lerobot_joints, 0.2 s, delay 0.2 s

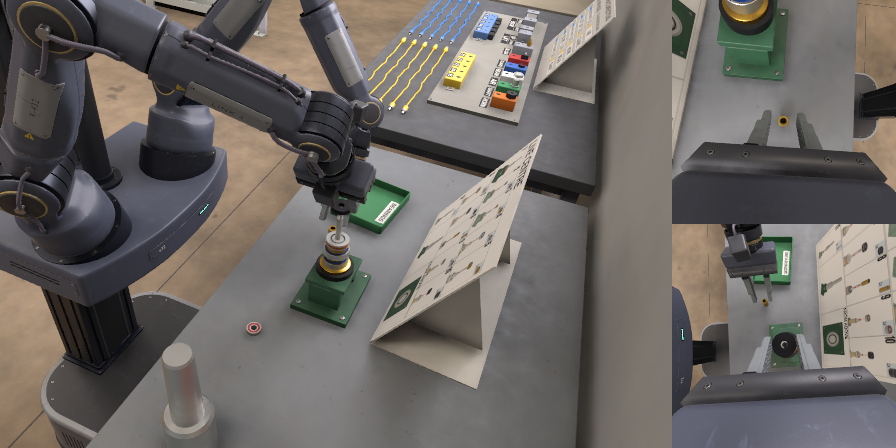R joints -25 34 -11 87 18 58 97, 497 3 222, 0 50 -87, 100 0 0, 35. L joints -10 38 -25 109 37 43 52, 436 150 58, 0 -50 -87, -100 -1 0, 36. Torso joints 481. Base. Camera 715 -659 747, -25 73 -64, 92 38 8
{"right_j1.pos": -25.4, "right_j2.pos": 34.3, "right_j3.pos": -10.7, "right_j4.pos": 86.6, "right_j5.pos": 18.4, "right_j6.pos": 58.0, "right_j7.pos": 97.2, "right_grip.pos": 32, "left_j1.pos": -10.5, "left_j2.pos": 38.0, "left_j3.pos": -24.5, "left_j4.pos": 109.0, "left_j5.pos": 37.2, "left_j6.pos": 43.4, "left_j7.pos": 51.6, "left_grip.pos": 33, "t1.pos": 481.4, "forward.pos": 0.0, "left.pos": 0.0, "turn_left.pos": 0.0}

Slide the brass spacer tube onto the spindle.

{"right_j1.pos": -24.8, "right_j2.pos": 35.0, "right_j3.pos": -10.5, "right_j4.pos": 87.3, "right_j5.pos": 18.7, "right_j6.pos": 56.6, "right_j7.pos": 96.2, "right_grip.pos": 0, "left_j1.pos": -10.5, "left_j2.pos": 38.0, "left_j3.pos": -24.5, "left_j4.pos": 109.0, "left_j5.pos": 37.2, "left_j6.pos": 43.5, "left_j7.pos": 51.6, "left_grip.pos": 33, "t1.pos": 481.4, "forward.pos": 0.1, "left.pos": 0.1, "turn_left.pos": 0.0}
